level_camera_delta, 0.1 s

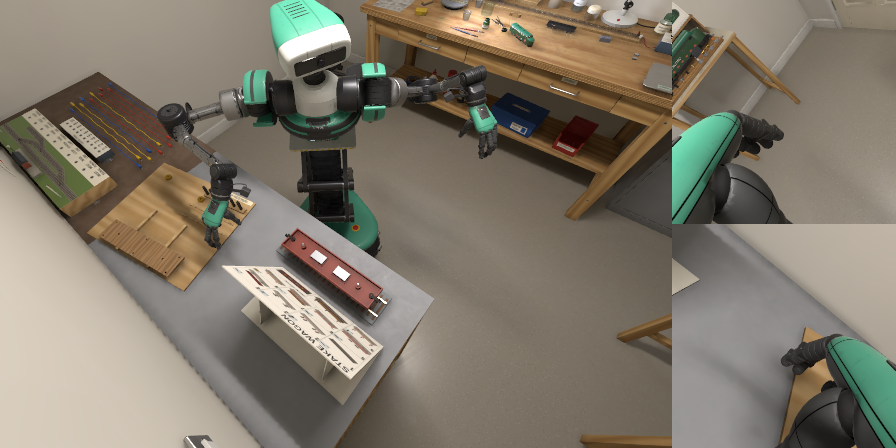R -420 898 561, 6 100 -7, -54 -3 -84, 95, tips 15 -8 124, 24 102 125, 6 102 125, -10 40 66, -21 39 60. L 433 797 837, 0 100 0, -44 -1 90, 96, tips 15 12 123, 21 -106 124, 4 -106 125, -13 -107 122, -28 -104 102. Base. Camera 1826, -5 84 55, 100 5 0

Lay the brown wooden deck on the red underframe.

R436500499502499501500t500500501i500500500m500500500l500500500 L500500500
